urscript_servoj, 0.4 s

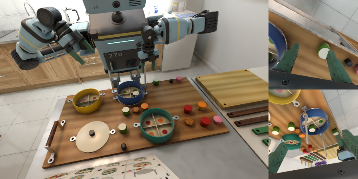R joints 113 58 -40 131 -64 94 -172, 353 -184 1137, 16 49 -85, -95 31 0, 110. L joints 137 40 -94 137 106 -85 110, 325 134 983, 0 0 -100, -24 97 -1, 56. Torso joints 392. Base. Camera 973 -30 1410, -75 8 -66, 16 98 -7
servoj([1.9644, 1.0157, -0.6988, 2.2900, -1.1085, 1.6338, -3.0049]) # right
rq_move(0) # right
servoj([2.3911, 0.6994, -1.6462, 2.3929, 1.8431, -1.4772, 1.9180]) # left
rq_move(126) # left
set_torso([0.392])
set_base([0.000, 0.000, 0.0000])

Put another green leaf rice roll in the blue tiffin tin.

servoj([1.9625, 1.0165, -0.6996, 2.2906, -1.1095, 1.6335, -3.0059]) # right
servoj([2.3283, 0.8617, -1.7351, 2.4087, 1.7195, -1.4723, 1.6224]) # left
set_base([0.000, 0.000, -0.0001])
